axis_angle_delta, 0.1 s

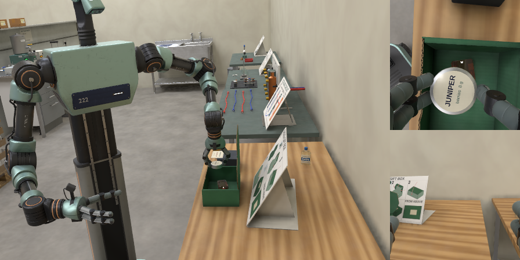R 503 -131 1042, 50 87 0, 87 -50 0, 126, tips 0 -75 146, 12 74 147, -12 74 147. L 214 453 910, -19 15 -97, 63 78 0, 46, tips 0 31 145, 12 -32 147, -12 -32 146. Base. Camera 1491 -396 1599, -82 48 -32, 53 85 -7

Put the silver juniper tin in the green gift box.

right position: 0.0 0.0 0.0; rotation: 0.56 -0.83 -0.02 0.1; thumb: 0.0 0.0 0.0; index: 0.0 0.0 0.0; middle: 0.0 0.0 0.0
left position: 0.1 0.2 -0.3; gripper: 3.1; thumb: 0.0 -1.1 -0.2; index: 0.0 0.9 -0.2; middle: 0.0 0.9 -0.1
base: 0.0 0.0 0.0
